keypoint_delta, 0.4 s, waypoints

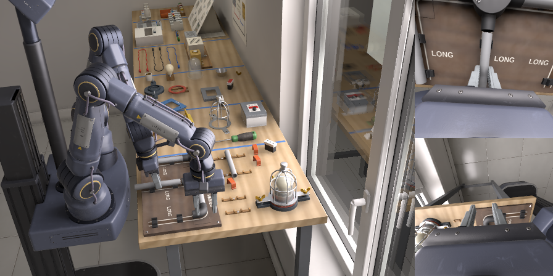R -54 891 1074, 0 100 0, -99 0 -12, 38. L -227 988 1343, 15 99 2, 14 0 -99, 18. Base. Camera 1023, -3 52 85, 100 6 0

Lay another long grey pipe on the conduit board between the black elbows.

R500500499499500500499500500 L510502501497501518502501482 B500499500
